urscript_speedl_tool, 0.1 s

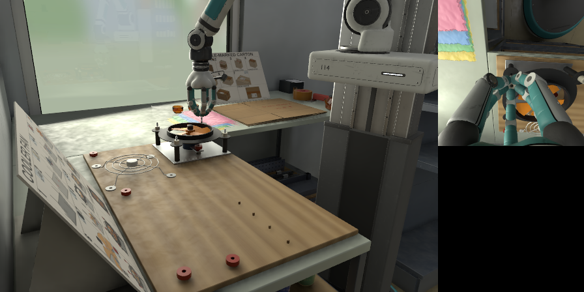R -61 304 1232, 0 100 0, -36 0 -93, 10, tips 0 -12 147, 13 -5 147, 9 12 146, -8 10 147, -11 -4 146. Base. Camera 1243, 0 33 94, 100 -1 0

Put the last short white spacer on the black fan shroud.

speedl(in_tool([-0.001, 0.002, 0.022, 0.00, 0.00, 0.00]), a=5)
rq_move(255)
set_thumb([0.000, 0.000, 0.000])
set_index([0.000, 0.000, 0.000])
set_middle([0.000, 0.000, 0.000])
set_ring([0.000, 0.000, 0.000])
set_little([0.000, 0.000, 0.000])
set_base([0.000, 0.000, 0.00])
